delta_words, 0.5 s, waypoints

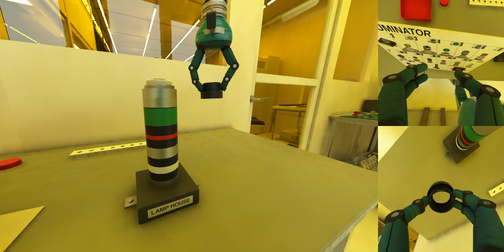R 62 -32 355, 1 100 0, -98 1 19, 41, tips 0 -29 145, 12 30 147, -12 28 146. L -403 -106 4, -10 97 22, 92 0 40, 52, tips 0 35 145, 12 -34 146, -12 -34 146. Base. Camera 201, 0 22 98, 100 0 0

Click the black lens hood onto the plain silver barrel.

R left 121 up 76 near 81 ccw 24 close 15t500514496i500486497m500488497 L right 0 open 1t500500500i500500500m500500500 B500500500
